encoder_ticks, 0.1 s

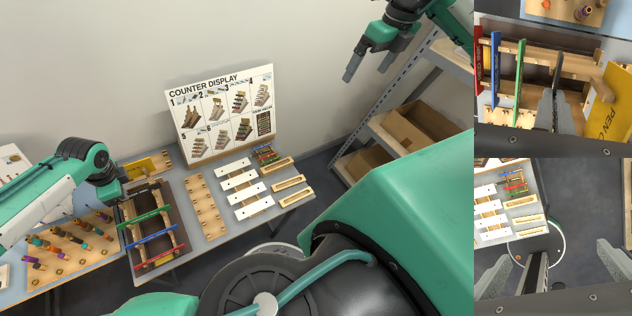R joints 73 53 -53 128 -83 115 -107, 437 -244 1255, 0 0 -100, 0 -100 0, 110. L joints 62 77 -85 109 76 -71 -52, 471 451 982, 0 -1 -100, 100 6 0, 3. Torso joints 806. Base. Camera 120 272 1580, 49 -25 -83, -39 -92 5
2883,2649,1449,3501,1102,3356,832,110,2750,2921,1084,3292,2917,1242,1454,3,806,0,0,2048

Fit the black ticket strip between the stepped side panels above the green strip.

2883,2649,1449,3501,1102,3356,832,110,2741,2915,1080,3285,2910,1252,1455,0,806,0,0,2048
